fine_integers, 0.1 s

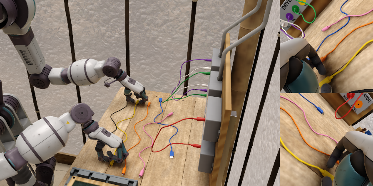R 475 -198 7, 2 -22 -98, 97 -21 7, 11, tips 24 36 133, 26 81 135, 8 54 93. L 568 262 7, 12 19 -98, -97 25 -7, 12, tips 24 -35 133, 26 -81 135, 9 -54 93. Base. Camera 602 -1046 872, -1 85 -52, 100 2 0
47496,-19777,678,23092,18430,-1785,1109,2402,3590,13341,2592,8061,13481,826,5417,9254,56840,26249,700,-18002,23131,1155,1151,2435,-3545,13290,2603,-8051,13501,881,-5421,9251,0,0,0

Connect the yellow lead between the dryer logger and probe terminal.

47511,-19676,-222,23007,18475,-1679,1137,2437,3496,13265,2589,8042,13481,800,5447,9224,56844,26146,-200,-17996,23133,1128,1130,2426,-3567,13287,2600,-8042,13504,882,-5475,9206,-6,2,1
